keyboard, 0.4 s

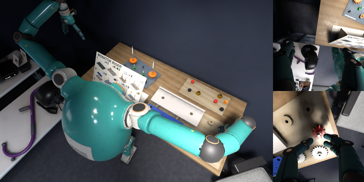R 492 944 265, 1 100 1, 54 0 -84, 27, tips 0 -23 145, 12 21 147, -12 21 147. L -430 660 869, 0 100 -1, 88 -1 -48, 126, tips 0 75 145, 12 -74 147, -12 -74 147. Base. Camera 1876, -2 84 54, 100 3 0

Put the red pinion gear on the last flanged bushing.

R> d4 f22
